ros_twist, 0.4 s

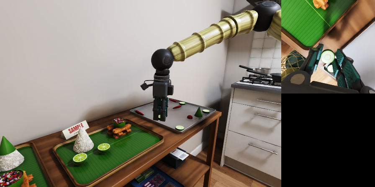R 731 -215 933, 0 -1 -100, 20 -98 1, 37. Camera 490 369 1195, 49 -83 -26, -86 -50 0

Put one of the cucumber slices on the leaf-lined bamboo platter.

twist: {linear: {x: 0.046, y: 0.249, z: -0.017}, angular: {x: -0.02, y: 0.00, z: -0.23}}
gripper: {position: 0.035}
